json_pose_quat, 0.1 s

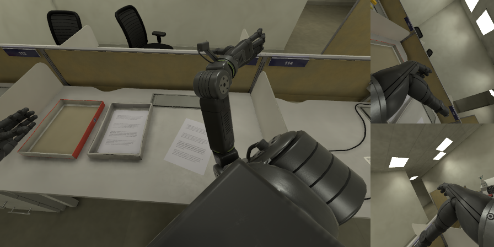R 385 -489 1261, 74 -66 -15, -56 -73 39, 81, tips 13 -31 89, 18 110 90, 3 110 91, -11 109 89, -26 105 70. L 573 84 1171, -3 -99 16, -97 6 22, 81, tips 13 10 103, 18 -89 104, 3 -89 105, -11 -90 102, -24 -88 86. Camera 111 -50 1479, 47 -41 -78, -66 -75 0
{"right": {"position": [0.385, -0.489, 1.261], "rotation": [0.348, 0.750, -0.122, 0.549], "gripper": 0.081, "thumb": [0.013, -0.031, 0.089], "index": [0.018, 0.110, 0.090], "middle": [0.003, 0.110, 0.091], "ring": [-0.011, 0.109, 0.089], "little": [-0.026, 0.105, 0.070]}, "left": {"position": [0.573, 0.084, 1.171], "rotation": [0.602, 0.500, -0.411, 0.468], "gripper": 0.081, "thumb": [0.013, 0.010, 0.103], "index": [0.018, -0.089, 0.104], "middle": [0.003, -0.089, 0.105], "ring": [-0.011, -0.090, 0.102], "little": [-0.024, -0.088, 0.086]}}

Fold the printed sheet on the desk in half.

{"right": {"position": [0.390, -0.485, 1.258], "rotation": [0.350, 0.755, -0.110, 0.544], "ring": [-0.011, 0.111, 0.087], "little": [-0.025, 0.105, 0.069]}}
